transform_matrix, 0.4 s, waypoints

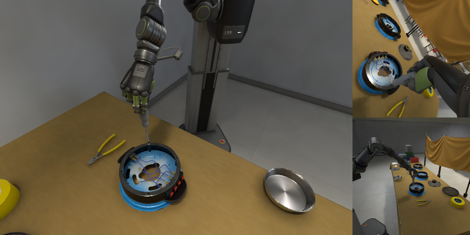R 487 -449 259, -1 -14 -99, 93 -36 4, 18, tips 19 32 113, 25 65 113, 9 66 114, -12 41 61, -26 46 51. Camera 909 -435 579, -73 16 -66, 20 98 2
matrix: 0.361 0.933 -0.007 0.487 0.923 -0.358 -0.138 -0.449 -0.131 0.043 -0.990 0.259; gripper: 0.018; thumb: 0.019 0.032 0.113; index: 0.025 0.065 0.113; middle: 0.009 0.066 0.114; ring: -0.012 0.041 0.061; little: -0.026 0.046 0.051

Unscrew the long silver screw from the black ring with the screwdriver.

matrix: 0.721 0.689 -0.073 0.485 0.679 -0.724 -0.122 -0.450 -0.137 0.038 -0.990 0.263; gripper: 0.002; thumb: 0.023 0.070 0.092; index: 0.023 0.046 0.107; middle: 0.005 0.047 0.106; ring: -0.012 0.042 0.060; little: -0.026 0.046 0.050
